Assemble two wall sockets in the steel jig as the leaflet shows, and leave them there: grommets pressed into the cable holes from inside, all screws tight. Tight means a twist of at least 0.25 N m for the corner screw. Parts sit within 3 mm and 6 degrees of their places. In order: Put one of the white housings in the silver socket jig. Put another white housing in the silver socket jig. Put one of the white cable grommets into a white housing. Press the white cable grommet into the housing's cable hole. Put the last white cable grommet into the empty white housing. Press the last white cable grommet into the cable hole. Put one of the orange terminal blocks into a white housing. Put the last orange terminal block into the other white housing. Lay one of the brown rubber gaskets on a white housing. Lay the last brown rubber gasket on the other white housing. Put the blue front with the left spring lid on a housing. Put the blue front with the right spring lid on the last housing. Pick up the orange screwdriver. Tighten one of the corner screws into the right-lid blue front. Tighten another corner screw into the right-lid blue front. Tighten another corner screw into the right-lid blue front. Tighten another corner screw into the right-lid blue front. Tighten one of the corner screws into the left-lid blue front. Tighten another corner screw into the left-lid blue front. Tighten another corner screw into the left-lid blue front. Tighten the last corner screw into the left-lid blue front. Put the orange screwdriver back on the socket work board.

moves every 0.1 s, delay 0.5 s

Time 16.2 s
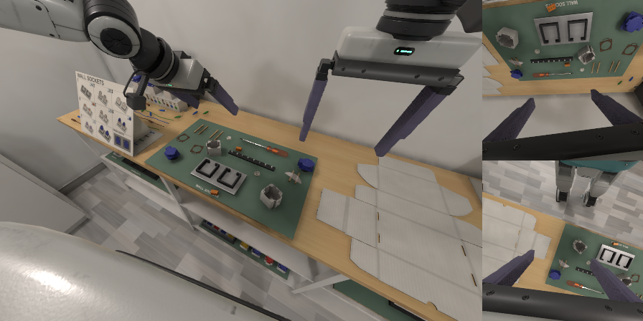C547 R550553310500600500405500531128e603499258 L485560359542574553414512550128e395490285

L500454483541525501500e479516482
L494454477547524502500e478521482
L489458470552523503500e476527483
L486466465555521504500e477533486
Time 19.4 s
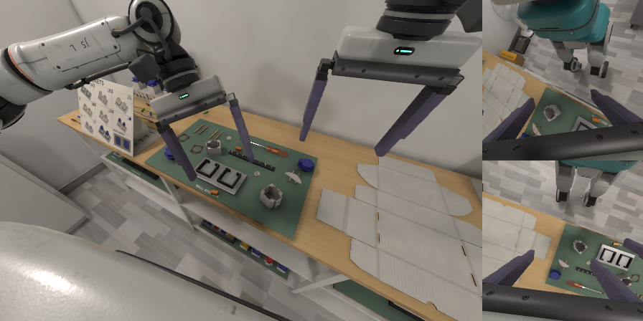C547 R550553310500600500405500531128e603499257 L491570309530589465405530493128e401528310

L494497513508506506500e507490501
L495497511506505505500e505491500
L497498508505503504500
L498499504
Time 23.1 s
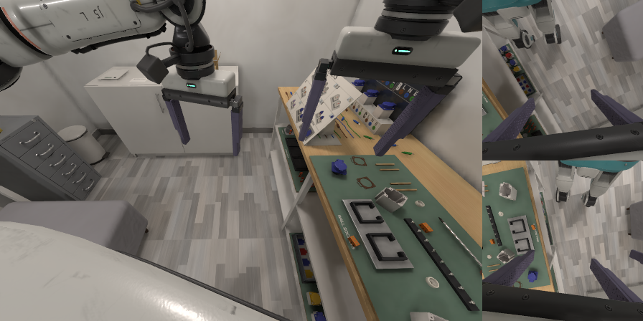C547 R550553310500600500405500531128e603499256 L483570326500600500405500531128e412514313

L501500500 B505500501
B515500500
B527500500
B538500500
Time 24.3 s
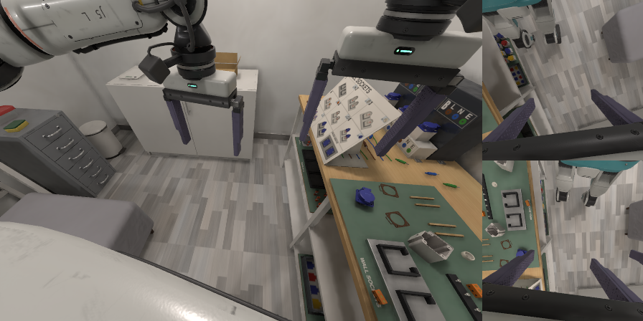C547 R550553310500600500405500531128e602499255 L483570326500600500405500531128e409514309

B546500500
B537500500
B526500500
B514500500
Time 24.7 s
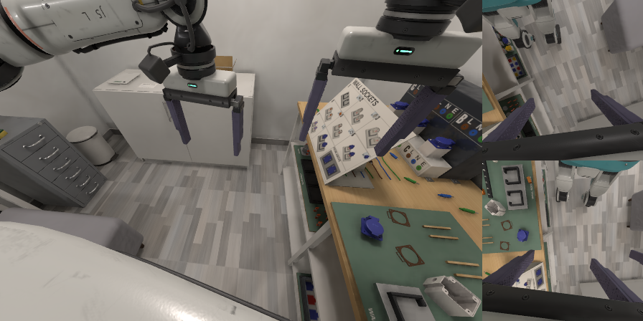C547 R550553310500600500405500531128e601499254 L483570326500600500405500531128e409514309

B504500499
B499500494
B499500487
B500500478
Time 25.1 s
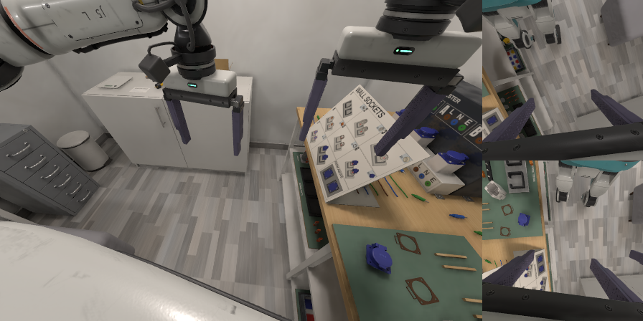C547 R550554310500600500405500531128e602499256 L483570326500600499405500531128e410514310

B501500471
R501500499 L501500500500501500500 B502500464
B502500457
R501500500 B502500450
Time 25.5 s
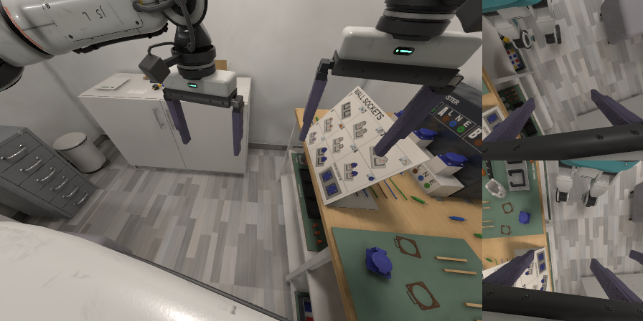C547 R550553310500600500405500531128e603499259 L483570326500600500405500531128e410514312

B502500445
L501500500 B502500439
B501500434
B501500430
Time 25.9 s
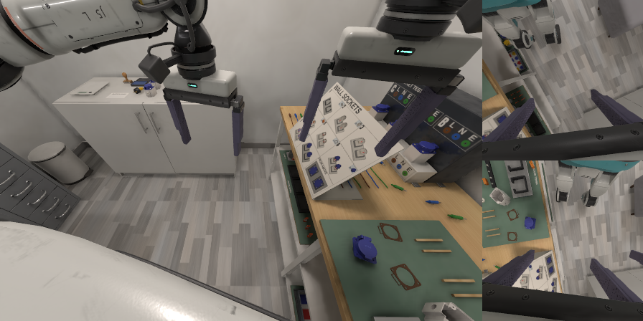C547 R550553310500600500405500531128e602499259 L483570326500600500405500532128e409514311

B502500426
B502500423
R501500500 B502500421
B502500419
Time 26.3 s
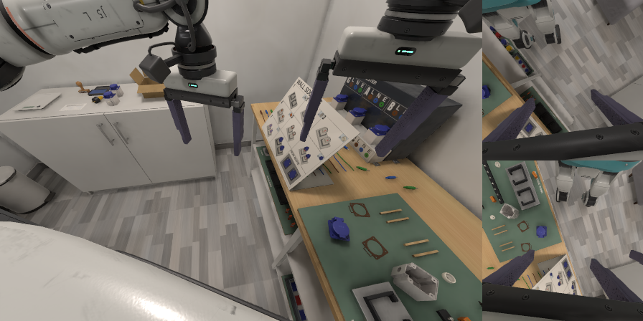C547 R550553310500600500405500531128e602499260 L483570326500600500405500532128e408514310

B502500417
B502500417
B502500418
B502500419
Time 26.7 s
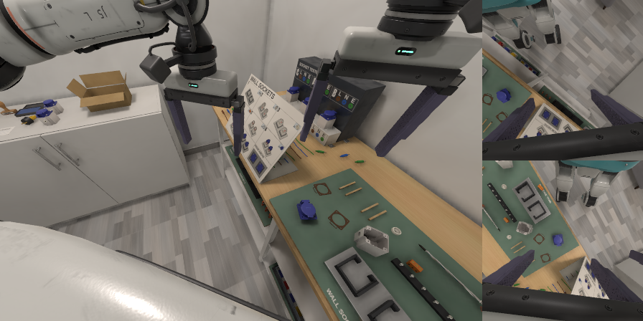C547 R550553310500600500405500531128e602499260 L483570326500600499405500532128e408514309

B502500421
B503500424
B502500427
B502499430
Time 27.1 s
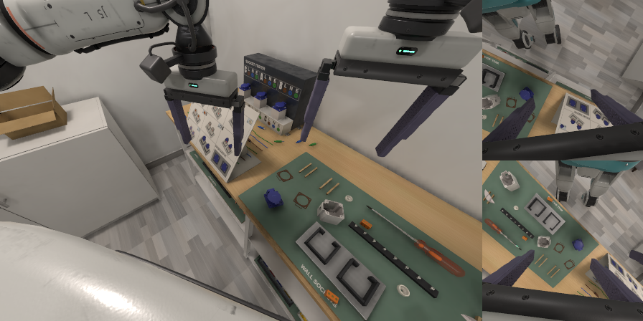C547 R551553310500600500405500531128e602499260 L483570326500600499405500532128e408514309

B502499434
B502500440
B501500446
R498500500 B501500452
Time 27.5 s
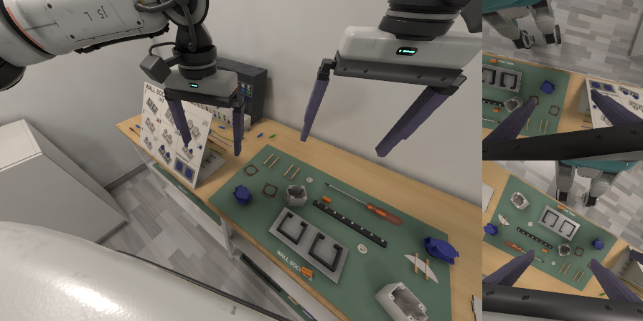C547 R551553310500600500405500531128e602499260 L483570326500600500405500532128e408514310

B501500458
B501500465
L499500500 B501500472
B500500479
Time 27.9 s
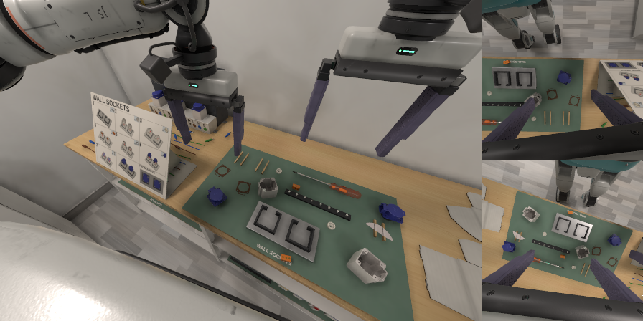C547 R550553310500600500405500531128e602499259 L483570326500600500405500532128e408514310

B500500487
R499500501 L499500500
R499500501
hold
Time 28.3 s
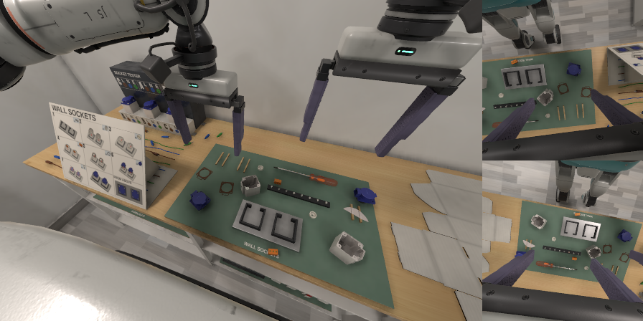C547 R550553310500600500405500531128e602499258 L483570326500600500405500532128e410514311

hold
hold
R507518493500516500460 L506513503500483500460
R514537486500533500460 L512526505500466500460
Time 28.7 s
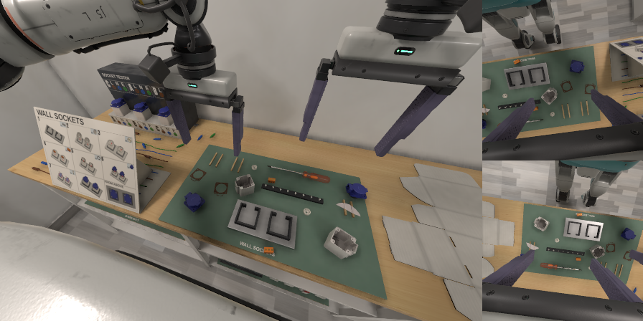C547 R550553310500600500405500531128e603499257 L483570326500600500405500532128e410514312

R519547482500541500460 L516531506500459500460
R519549481500545500500e523511482 L516530506500458500500e514504507
R519551480500546500460e521511482 L515530506500458500468e514504507
R519551480500546501472e520513483 L515530507501458500500e514506507
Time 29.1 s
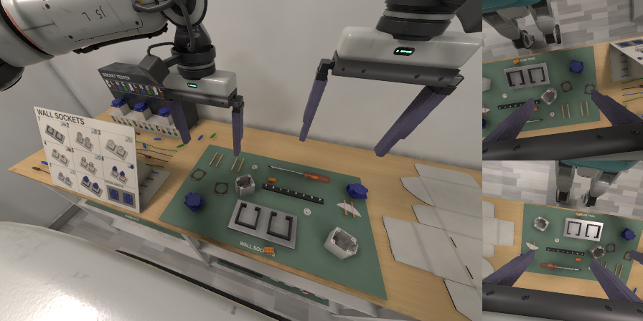C547 R550554310500600500406500534128e603499258 L483570326500600500404500529128e410514312

R520551480500547501500e518515484 L516531506501458500500e515508507
R520551480499547500500 L516531506500458499500e516510507
R519551479499547500500 L515531506500458499500e514510506
R519550480500546500500 L515530507501458500500
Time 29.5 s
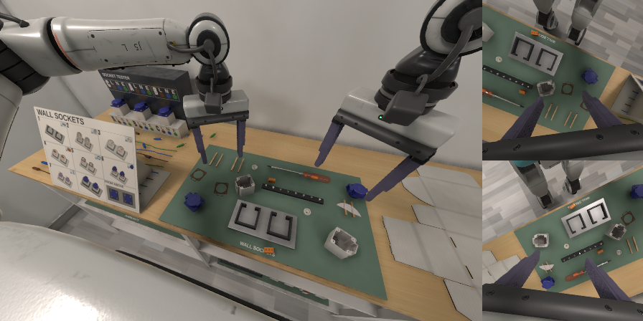C547 R558575302501600500445500584092e612504251 L490584329500600499405500468088e415517315

R518545482500542500500 L515530506501458500500
R514538485500535500500 L515530505500458499500
R508522492500520500500 L514530506500459499500
L513527506501463500500
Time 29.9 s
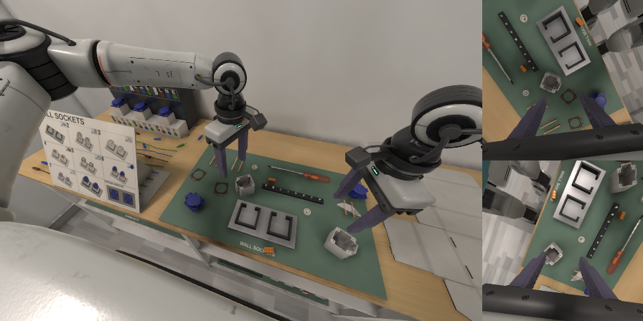C547 R567598293500600500512500599075e620510244 L497598332500600499443499418075e423521318

R501500500500501499500 L508516504501478500500
L503505501
L500500500500499499500
hold
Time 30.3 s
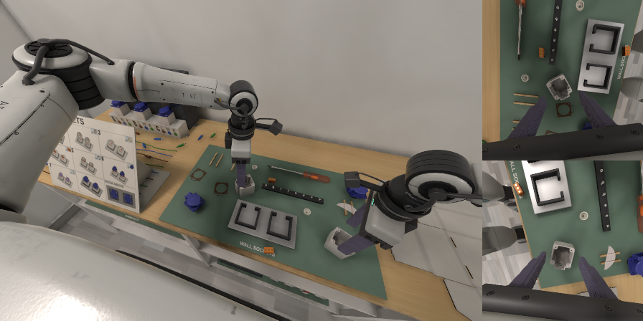C547 R573616285500600500564501577075e625519240 L503611334500600499503499400075e430526321

L500501500500500500500
L500509500
L500519499
L500522499500499500500e505507501
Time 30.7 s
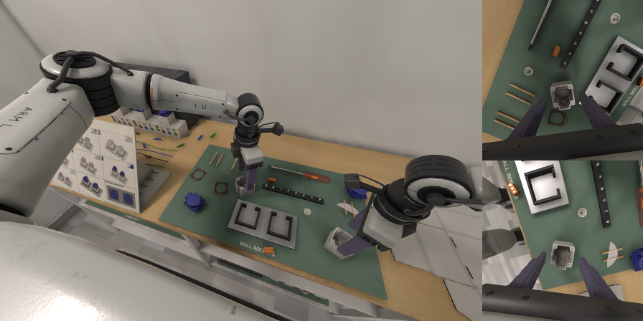C547 R574617285500600500566500575075e626520239 L506617335500600500530500405075e435529322

L500519500
L500510500
L499504500
hold
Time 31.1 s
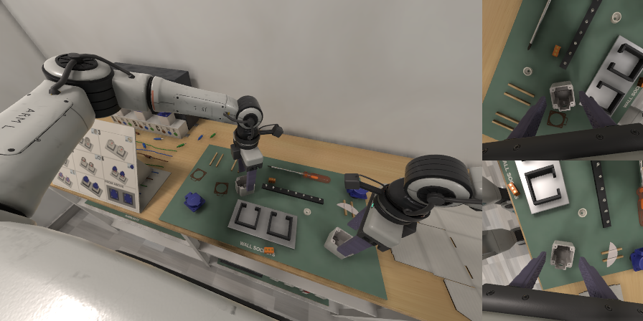C547 R574617285500600500566500575075e625519239 L506620335500600500531500405075e435530322

hold
L500499500500500500460
L500499500500500500460
L500500500500500500460
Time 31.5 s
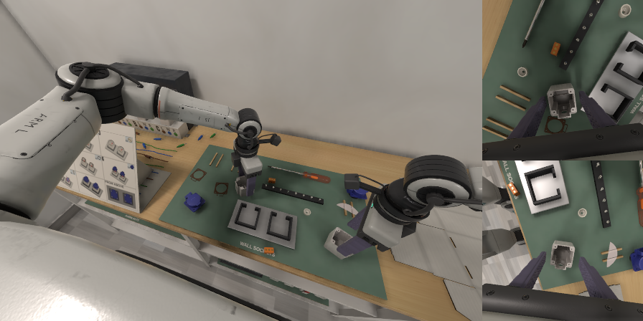C547 R574617285500600500566500575075e625520239 L506626335500600500532500405075e437533322

hold
L500500500500500500460
L500500500500500500460
L500500500500500500490
L500500500500500500490
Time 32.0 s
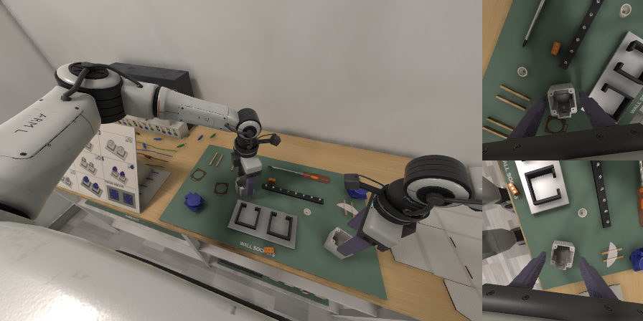C547 R574617285500600500566500575075e625520240 L506626335500600500532500405075e437533322

L500500500500500500490
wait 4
L500484498500505500500
L501470494500513500500
L501473488500526500500
L501486482500538500500
L502493480500544500500
L501495479500545500500
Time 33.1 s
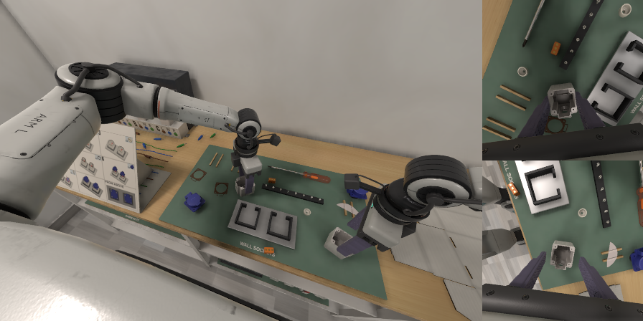C547 R574617285500600500566500575075e625520239 L506626335500600500532500405054e437533322

L501496479500545500500
L501496480499545501500e502497500
L502496480499545501500e504495500
L502496479500545500500e502497500
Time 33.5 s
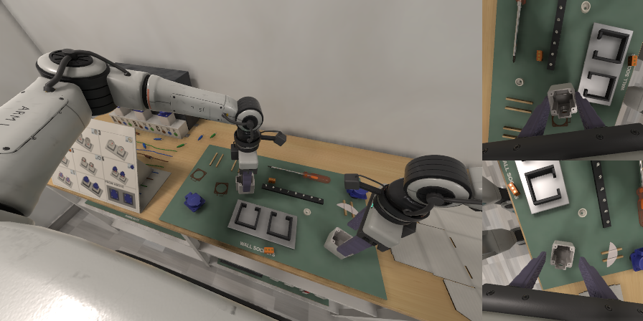C547 R574617285500600500566500575075e625520240 L506616330500600500494500400054e434529322

L501495479500544500500e501498500
L501495480499544500500e502498500
L502497480499545500500e504498500
L501499481500542500500
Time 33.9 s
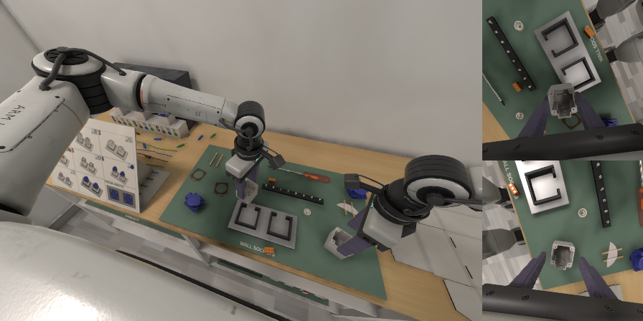C547 R574617285500600500566500575075e626520240 L507614321500600500432500426054e434528322

L501507487500529500500
L500514493500514500500
L500512498500505500500
hold
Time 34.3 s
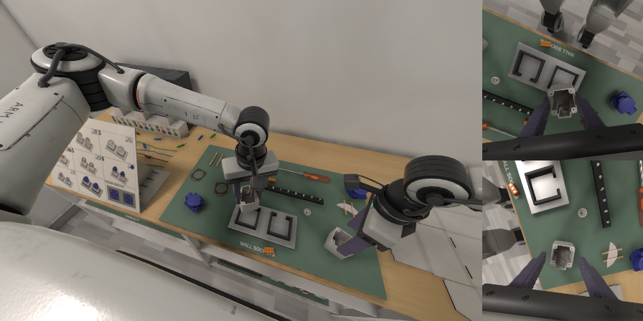C547 R574617285500600500566500575075e626520240 L507612312500600500401500485054e435527322

hold
hold
L500506500500500500500
L500512500
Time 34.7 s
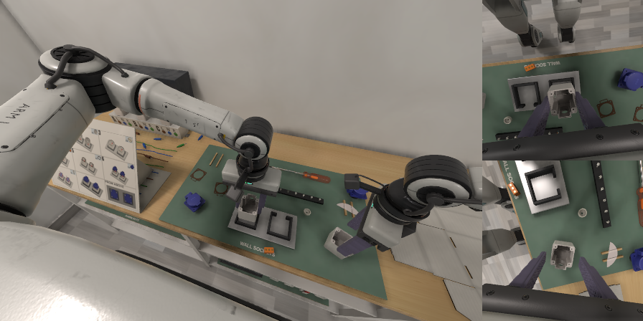C547 R574617285500600500566500575075e625520240 L508615306500600500404500529054e437528322

L500515500
L499513500
L500508500
hold
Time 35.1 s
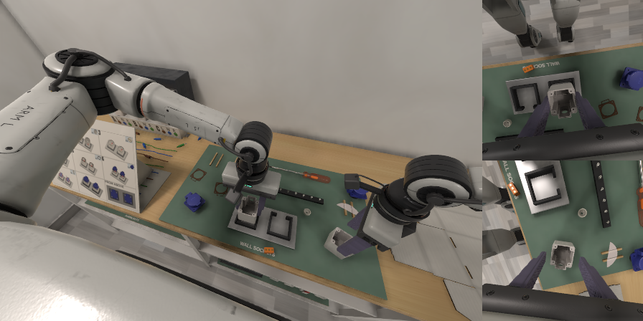C547 R574617285500600500566500575075e625520239 L508616306500600500405500531054e437529322

hold
hold
L500500500500500500514
hold
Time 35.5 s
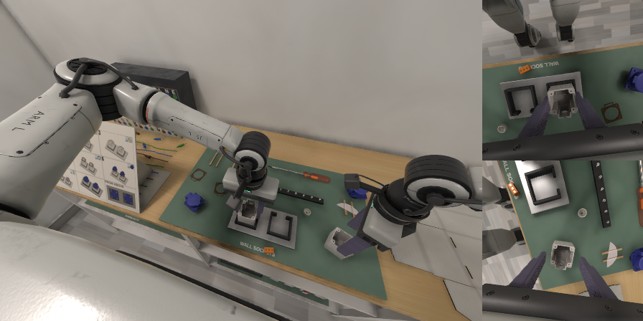C547 R574617285500600500566500575075e625520239 L508622306500600500405500531054e438532322

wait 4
L500494500
L500485500
L500478500
L499477500
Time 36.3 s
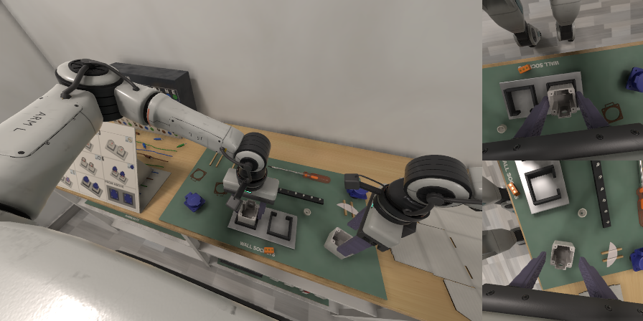C547 R574617285500600500566500575075e625520239 L508623306500600500405500531068e438532322

L500483500
L500493500
hold
hold
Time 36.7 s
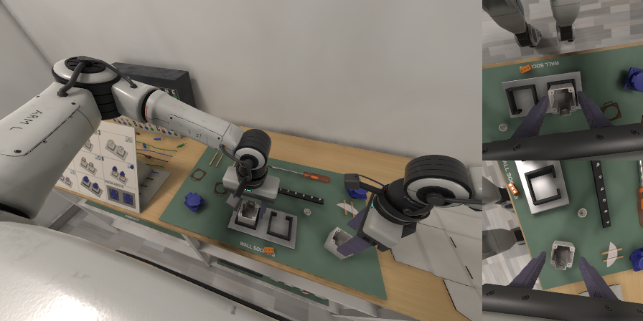C547 R574617285500600500566500575075e625520239 L508619306500600500405500531068e437531322

R499509500 L500500500
R499518500
R499521500
R499518500e503517501
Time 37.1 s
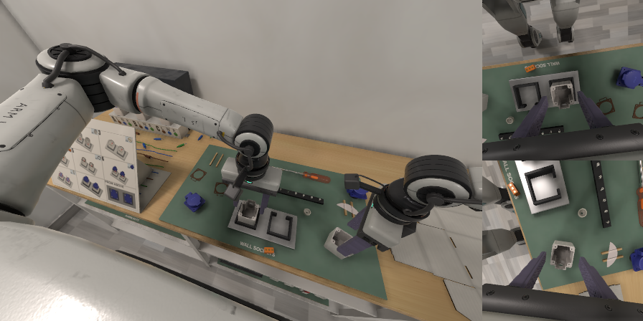C547 R574617285500600500566500575075e625520240 L508612306500600500405500531068e436527322

R500511500 Le500498500
hold
hold
hold
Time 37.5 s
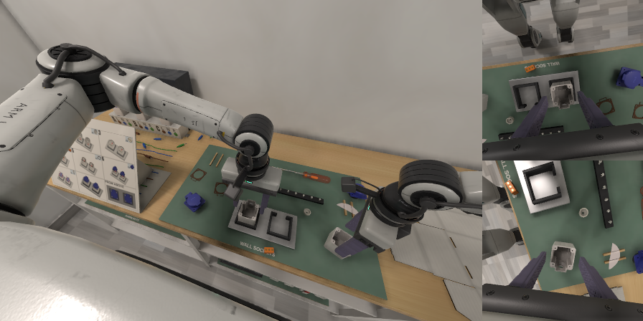C547 R574621285500600500566500575075e625521241 L508612306500600500405500531068e436527322

R500500499500500501460
R500500499500500501460
R500500500500500500460
hold
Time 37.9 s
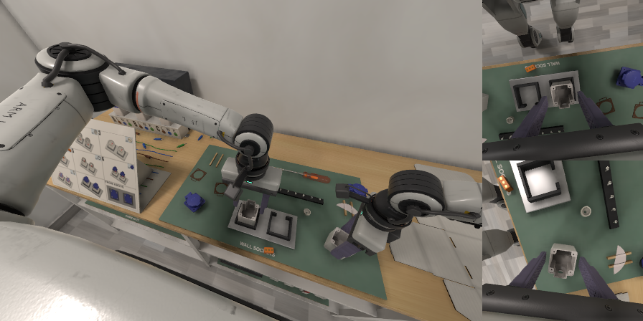C547 R574626285500600500566500575075e625526242 L508613306500600500405500531068e436527322

R500500500500500500460
R500500500500500500460
R500500500500500500490
R500500500500500500490
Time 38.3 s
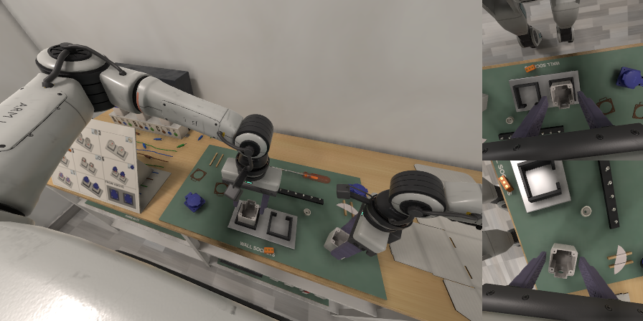C547 R574626285499600500566500575075e626526241 L508613306500600500405500531068e436527322

R500500500500500500490
hold
hold
hold
hold
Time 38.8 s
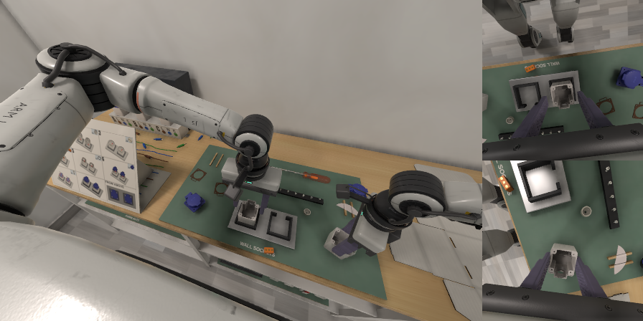C547 R574626285500600500566500575054e626526242 L508613306500600500405500531068e436527322

R494487502500491500500 L482499510
R486476505500481500500 L463499520
R476478508500469500500 L451499525
R469487509500458500500 L447498527
R467492510500454500500 L447498528e448499479
R466493511500454500500 L446498527e453499476
R466493511500454500500 L446498528
R466493510500454501500e476496525 L447498528500500501500
